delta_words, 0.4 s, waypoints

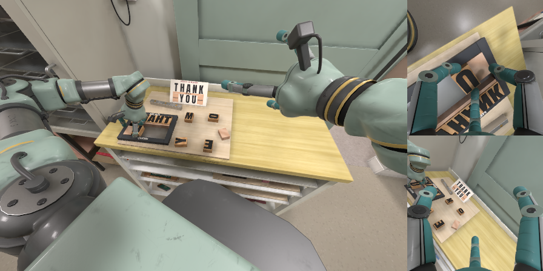R 124 167 300, -34 29 89, 93 0 36, 142, tips 0 -82 147, 71 41 147, -71 41 147. L -318 491 452, -38 92 5, -91 -39 12, 58, tips 0 37 146, 32 -19 147, -32 -19 147. Base. Camera 546, 0 77 64, 100 0 0

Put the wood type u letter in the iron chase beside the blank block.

R right 0 L down 1 near 2 open 11t500509500i502496499m499494499 B500500500
